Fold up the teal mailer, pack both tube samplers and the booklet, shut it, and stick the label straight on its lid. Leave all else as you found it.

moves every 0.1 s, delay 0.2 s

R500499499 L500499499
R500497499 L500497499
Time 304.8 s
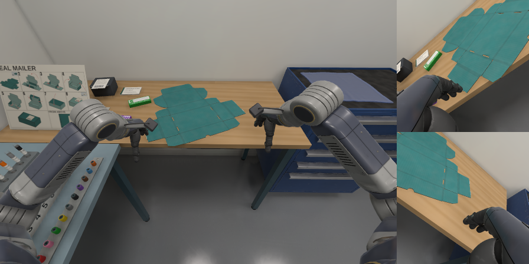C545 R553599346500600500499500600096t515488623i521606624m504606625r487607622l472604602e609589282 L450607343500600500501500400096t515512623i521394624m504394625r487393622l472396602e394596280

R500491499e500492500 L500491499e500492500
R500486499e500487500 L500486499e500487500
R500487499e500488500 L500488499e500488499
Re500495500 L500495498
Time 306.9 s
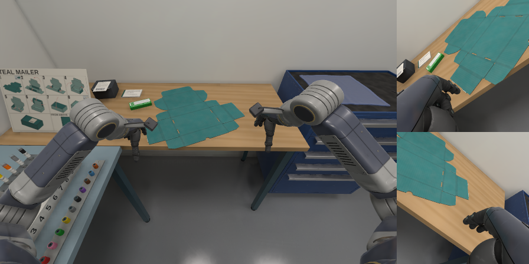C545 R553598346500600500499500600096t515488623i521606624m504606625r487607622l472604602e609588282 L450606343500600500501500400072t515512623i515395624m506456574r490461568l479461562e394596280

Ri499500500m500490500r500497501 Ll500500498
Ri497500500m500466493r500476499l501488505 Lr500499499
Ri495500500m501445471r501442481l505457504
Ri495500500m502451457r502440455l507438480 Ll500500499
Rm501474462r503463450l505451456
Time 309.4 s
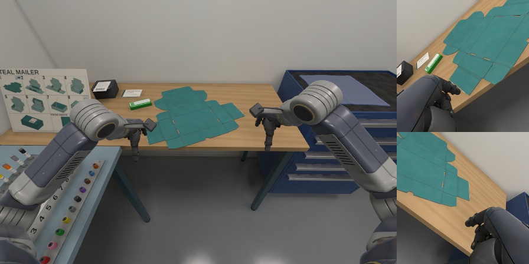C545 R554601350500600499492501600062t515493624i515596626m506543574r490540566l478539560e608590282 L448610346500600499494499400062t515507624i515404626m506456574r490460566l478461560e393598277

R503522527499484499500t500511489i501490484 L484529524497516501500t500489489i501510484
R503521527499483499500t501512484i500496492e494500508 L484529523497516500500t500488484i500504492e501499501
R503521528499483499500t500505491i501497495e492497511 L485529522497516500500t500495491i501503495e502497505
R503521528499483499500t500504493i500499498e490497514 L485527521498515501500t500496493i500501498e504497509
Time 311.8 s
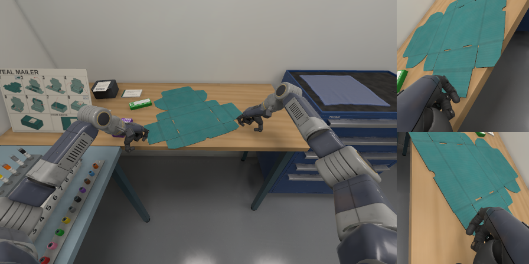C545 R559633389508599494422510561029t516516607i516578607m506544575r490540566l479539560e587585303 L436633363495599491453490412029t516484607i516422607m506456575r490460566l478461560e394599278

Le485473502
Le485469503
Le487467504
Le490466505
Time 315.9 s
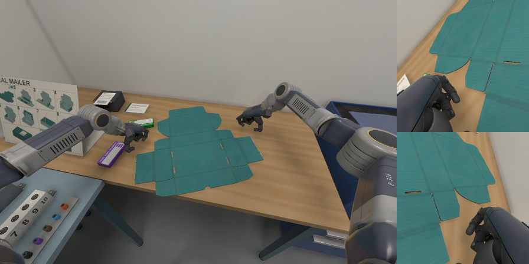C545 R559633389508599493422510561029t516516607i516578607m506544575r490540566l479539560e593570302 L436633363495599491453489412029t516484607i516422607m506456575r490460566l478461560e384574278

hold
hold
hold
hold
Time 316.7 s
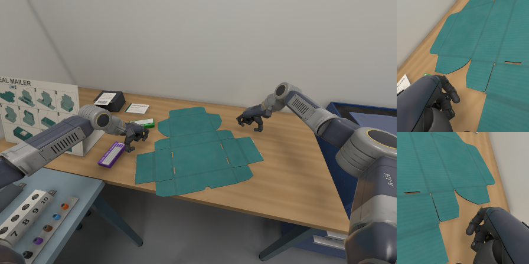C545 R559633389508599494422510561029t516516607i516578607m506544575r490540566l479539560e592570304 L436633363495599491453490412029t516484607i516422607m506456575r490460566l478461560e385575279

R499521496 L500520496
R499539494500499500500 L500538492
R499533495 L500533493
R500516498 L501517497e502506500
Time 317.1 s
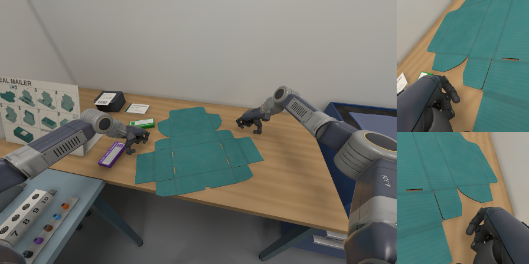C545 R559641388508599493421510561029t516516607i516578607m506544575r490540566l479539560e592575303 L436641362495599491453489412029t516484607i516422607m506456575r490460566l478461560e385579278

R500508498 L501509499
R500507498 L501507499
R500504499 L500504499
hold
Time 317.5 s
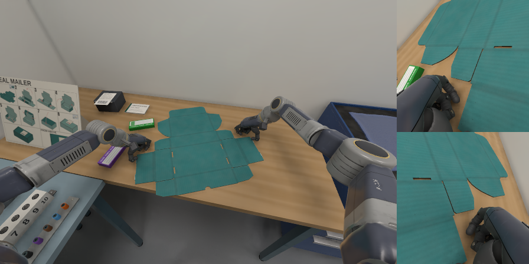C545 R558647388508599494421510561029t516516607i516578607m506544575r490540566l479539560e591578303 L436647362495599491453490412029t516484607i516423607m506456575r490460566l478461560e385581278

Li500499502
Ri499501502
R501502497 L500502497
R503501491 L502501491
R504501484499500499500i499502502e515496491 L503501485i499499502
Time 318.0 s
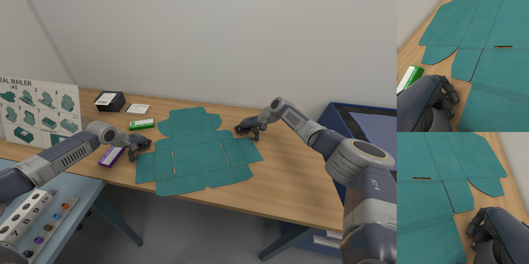C545 R558647389507600494421509561029t516516607i516577606m506544575r490540566l479539560e590579304 L436647362496600492453491412029t516484607i516423606m506456575r490460566l478461560e386582278

R505501478499502499500 L501501488499502501500
R505501475499505499500 L499501495499505501500
R504502471499506500500 L498502499499507500500i500500502
R503502468499507500500i500500501 L498502500499507500500
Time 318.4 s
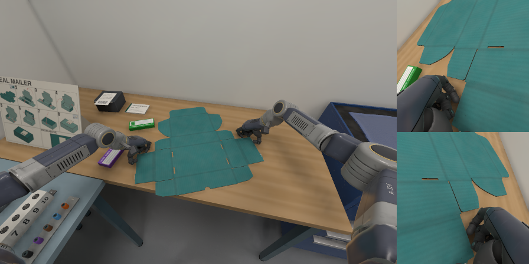C545 R560646381508600494424510564030t516516607i516579608m506544575r490540566l479539560e600577297 L437646359495600492451491413030t516484607i516421608m506456575r490460566l478461560e384582276

R502502466499507499500 L499502499499507501500
R502502467499507499500i500499501e521490478 L499502498499507501500
R502502470499506500500e517491481 L499502498499507500500
R502502475499505500500e512493486 L500502498499506500500i500500501
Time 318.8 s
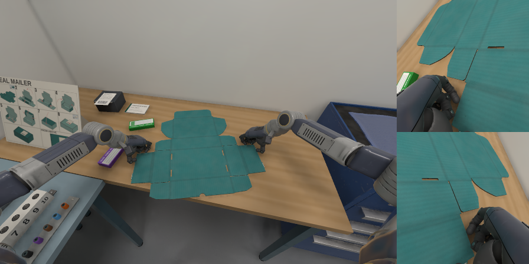C545 R561646368507600493431510572030t516516607i516579608m506544575r490540566l479539560e610575287 L436646359494600492442491419029t516484607i516422608m506456575r490460566l478461560e385583276

R501502483499503499500i500499501 L500502498499504501500
R501501490499502499500 L500501498
R501493496 L500493499
R501483499i500499500 L500484501
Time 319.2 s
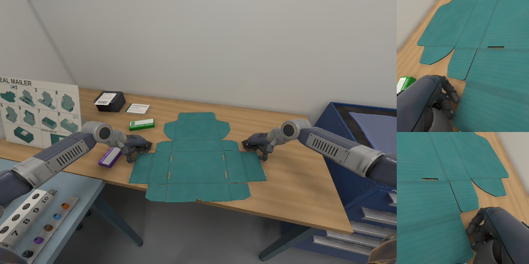C545 R561646362507600493435510575030t516516607i516578608m506544575r490540566l479539560e614573283 L436646359494600493438490422029t516484607i516422608m506456575r490460566l478461560e385583276

R500477502 L500477502i500500499e499486506
R500479501i500500499 L500478501e499486505
R500486500 L500486500i500500499
L500495500
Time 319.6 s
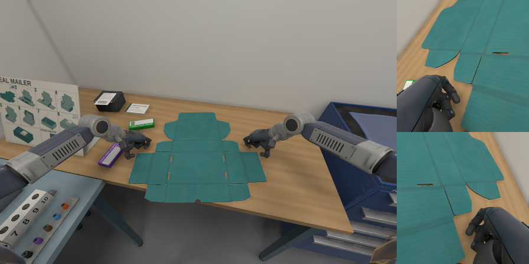C545 R561639362507599492435510575029t516516607i516577608m506544575r490540566l479539560e615569282 L436639360493599492437489423029t516484607i516422608m506456575r490460566l478461560e384580277

hold
hold
R483498495501495501500t499496504i499504505 L517499483503501497500
R466497492501490502500t499492512i499512516e493502510 L533498467506502495500
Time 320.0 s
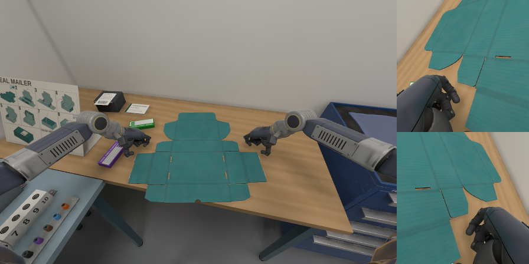C545 R561637362507599492435511575029t516516607i516578608m506544575r490540566l479539560e615568282 L436638360493599492437489423029t516484607i516422608m506456575r490460566l478461560e384578278

R459495490501488502500t500484516i500516516e490502514 L538497461507502494500
R460495490501489502500t498487512e489501515 L538497461507502494500
R460496491502489502500t502492506 L539497462507502494500
R461496491502488502500t501499502i500500501 L539498463506501494500e499515484
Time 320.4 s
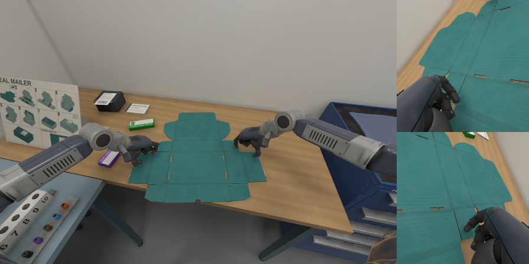C545 R547636359506600494425508566049t515504621i515593624m506544575r490540566l479539560e613568285 L450636348500600500435500424029t516484607i516422608m506456575r490460566l478461560e381581271

R461496490501488502500t502499500 L539499462506501494500e502519485
R461496490501489502500t499499500 L539499462506502494500
R460496490501489502500 L538498462506502494500
R460496491501489502500e482502517 L538498462507502494500
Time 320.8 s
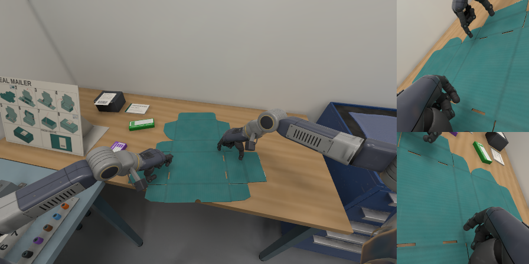C545 R530634355504600497414505552054t516500624i515595626m506544575r490540566l479539560e608569291 L467636332509599510434514426029t516484607i516422608m506456575r490460566l478461560e381588263

R462498491502489502500 L539498462507502494500
R467502492502490502500 L536500465506502494500
R478514494501493502500 L527512474505501496500
R490526497500497501500 L518526483504501497500
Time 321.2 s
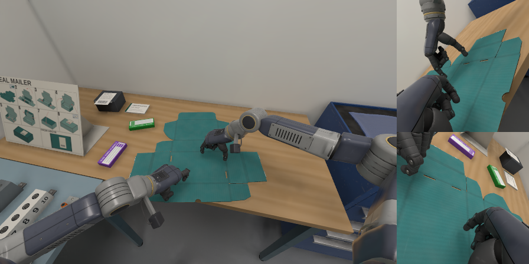C545 R511633352501600500406501535055t515499625i515595626m506544575r490540566l479539560e598571300 L486635315520596521434529430029t516484607i516422608m506456575r490460566l478461560e389607252

R497524498e493513502 L509533493503501497500
R499516499e496506501 L504530502503500497500
R500512499 L503518510
R501515498 L505506515
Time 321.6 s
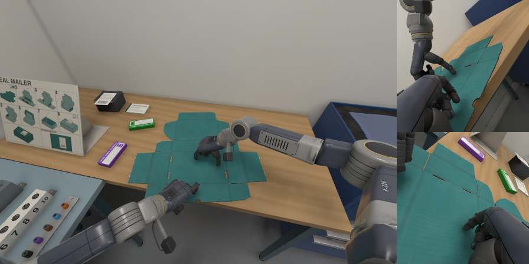C545 R508642351499600500405499532055t515499625i515593626m506544575r490540566l479539560e595577301 L492647312525593526435536432029t516484607i516422608m506456575r490460566l478461560e394614242

R502516499i500502499 L503496514499500501500
L499490509498499501500
Rt501503500i500504499 L494483508497497502500
R503516498 L492478511496495504500
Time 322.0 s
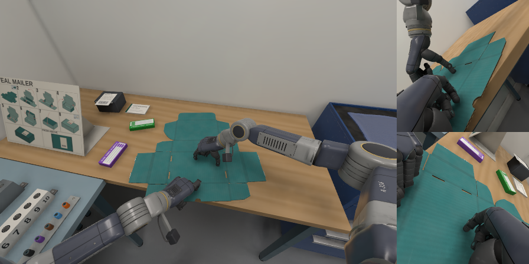C544 R508643353499600501405499533057t515497624i515593625m506544575r490540566l479539560e595578302 L493647317524594525436535432030t516484607i516422608m506456575r490460566l478461560e395615249

Ri500504500 L489476516495494505500
Rt501503501 L488475521494493505500
Rt500503501 L487478527494493506500
Rt500502501 L487483531494494505500t497499499
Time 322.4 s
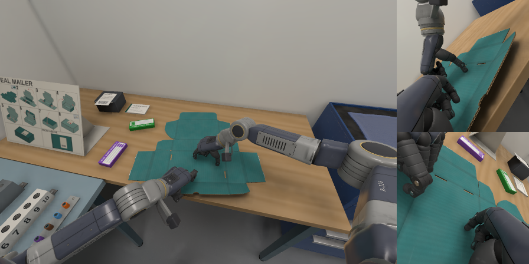C544 R508643353500600500406500533056t515499624i514596625m506544575r490540566l479539560e595577302 L489639322517596521439527425031t518485608i516422608m506456575r490460566l478461560e396615254

Ri503500501 L488491532494494504500
Ri503499501 L490499533495495504500
Ri503498501 L492508534497496503500t496498499
Rt500500501 L493515534498497502500t495498499
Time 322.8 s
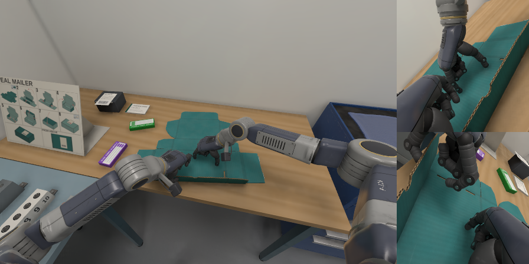C544 R508643353501600500406501533056t515500624i514598625m506544575r490540566l479539560e594577303 L484633336509599512446515417031t518485607i516422608m506456575r490460566l478461560e400611271

Ri503497501 L496515524
L497508512t496498499
Rt499504500i501495501m500500499r500500499 L496488495502503500500t497498499e491493498
Rt500513501i501487502m500500497r500500497l500500498 L492470482504506498500e482489490
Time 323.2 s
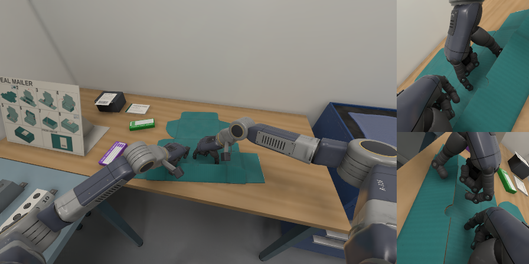C544 R508642353501600500406501533056t516499625i514597625m506544575r490540566l479539560e594577303 L482638344507599510448512416030t516484607i516422608m506456575r490460566l478461560e401610275

Rt500524499i501476501l500500497 L489472475505509496500
Rt501528499i502471501m500500497r500500497l501500497 L485484473506512494500
Rt501527499i503473501m500500497r500500497l501501497 L482494473507514492500t500501500
Rt501520500i503479500m500500497r500500497 L480500474508514491500t502502501
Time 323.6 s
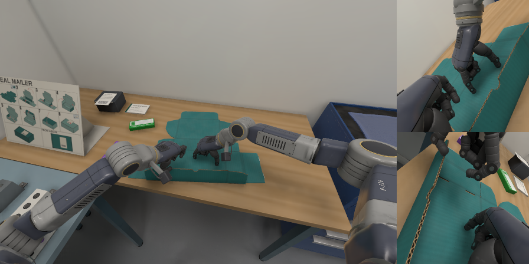C544 R508642353500600500406500533050t515503625i513592626m506544572r490540563l479539557e595577302 L478627335514598516439522424028t513482606i516422608m506456575r490460566l478461560e393607265

Rt501510500i502489500m500500497r500500497l500500498 L480502475508515490500t503502501
Rt500503500i501496500m500500497r500500497l500500498 L480503476508515490500
Rt500498500i501501500m500500497l500500498 L479503477508514491500
Rt500496500i501504500m500500497r500501498l500501498 L480502479508513491500
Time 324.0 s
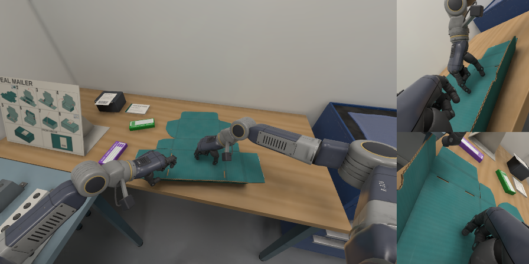C544 R508642353499600501406499533039t515510625i514584626m506544568r490540560l479539554e595577302 L470627324532592524428540443030t516484607i516422608m506456575r490460566l478461560e386604240

Rt500494500i501505499m500501498 L489501487505509494500
Rt500493500i500506499m500500501r499502500l500501501 L497501496
Rt500492500i500507500m500500503r500501502l500500502
Ri501507500m500499504r500500503l500499503
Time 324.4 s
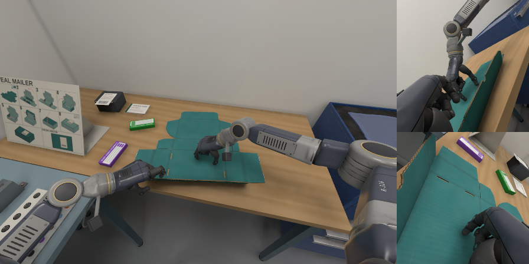C544 R508642353500600501406499533040t514510625i515585626m506544565r490541558l479540552e595577303 L465627318543586527426551456030t516484607i516422608m506456575r490460566l478461560e389605228

Rt501492500m500500503r500499503
Ri500508500m500500503r500500503l501499502
Rt501491500r500500502l501500502 L501501501
Rm500500502r500500502 L502501501
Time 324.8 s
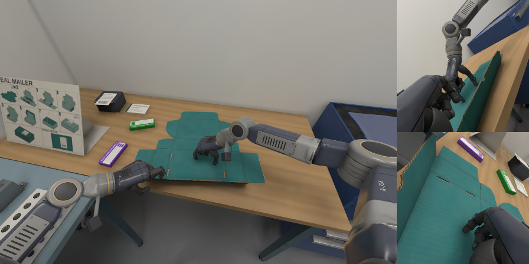C544 R507642353500600500405500533043t514508625i515589626m506544570r490541562l478539556e595577303 L464627318543587526426550456030t516484607i516422608m506456575r490460566l478461560e389605228

Rm500500502
Rr500500501l500500501
Ri500505499r500500501
hold
L500507505
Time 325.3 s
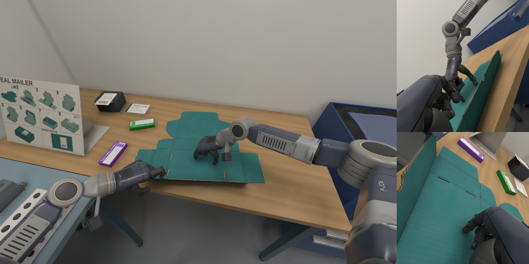C544 R507642353500600501405499532043t514509625i515589627m506544572r490541564l479540557e595577303 L465627318543587526426550456030t516484607i516422608m506456575r490460566l478461560e389605228

L497518512500502500500
Rm500500501l500500501 L496526517500504500500
L495529519500504500500
L495521519e503506518
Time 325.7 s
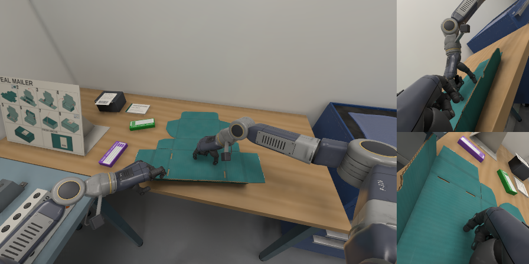C544 R507642353500600500405500533045t514508625i515593626m506544572r490541564l479540558e595577303 L464631321543587525425550456030t516484607i516422608m506456575r490460566l478461560e390607230

L494506521500501501500
L498493523499502502500
L504490525498504503500
L512490526498506505500
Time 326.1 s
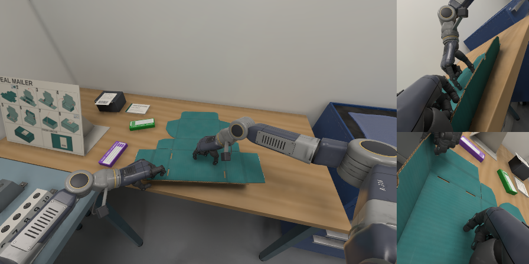C544 R507642353500600500405500532045t514508625i515593626m506544573r490541564l478539559e595577303 L461638330544587523423550460030t516484607i516422608m506456575r490460566l478461560e390609241

L520491524497509508500
L528494519497510509500e497475555
L534497514497511509500e503476552
L536500505498511510500t499499499e508479546
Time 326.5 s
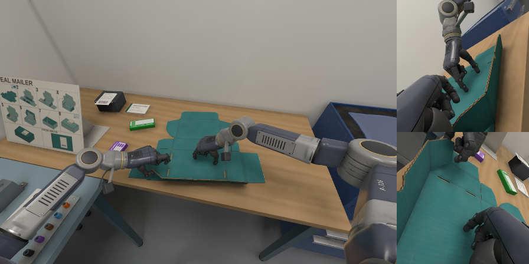C544 R507642353500600500405500532045t514508625i515593626m506544573r490541564l478539559e595577303 L467634340538591514415541467030t517485607i516422608m506456575r490460566l478461560e388601263

L537504497498511510500e511483539
L534507490498511510500e512485533
L528510486498512510500e512487528
L521510484499510509500
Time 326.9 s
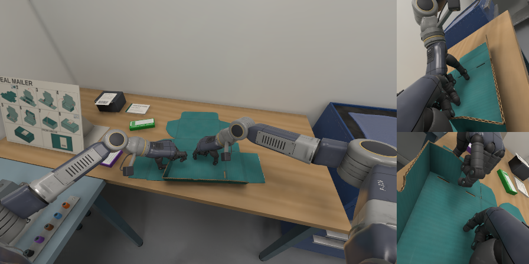C544 R507642352500600500405500532045t514508625i515593626m506544573r490541564l478539559e595577303 L479635341528596506406528479030t516484607i516422608m506456575r490460566l478461560e391595277

L515509485500507507500
L510507488500505504500
L505504492
L502491499
